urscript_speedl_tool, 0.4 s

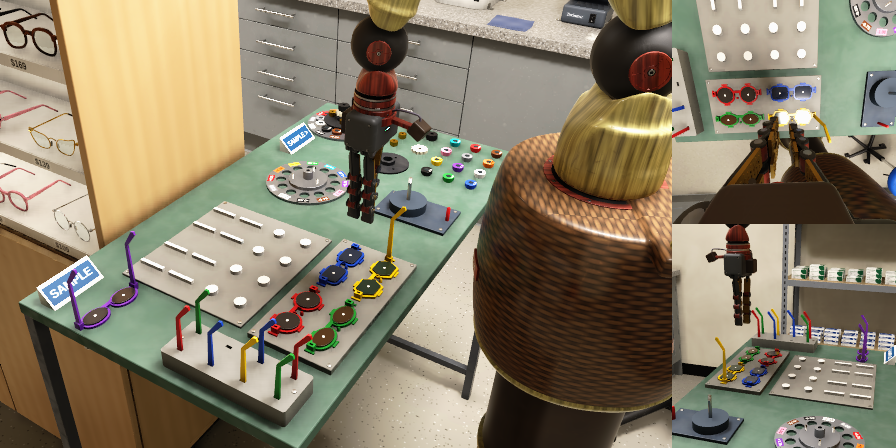R 69 588 939, -2 100 2, 50 -1 87, 16. Base. Camera 754, 2 55 83, 100 -3 0

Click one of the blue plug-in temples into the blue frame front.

speedl(in_tool([0.017, -0.231, 0.000, 0.01, 0.06, 0.01]), a=5)
rq_move(224)
set_base([0.000, 0.000, 0.000])
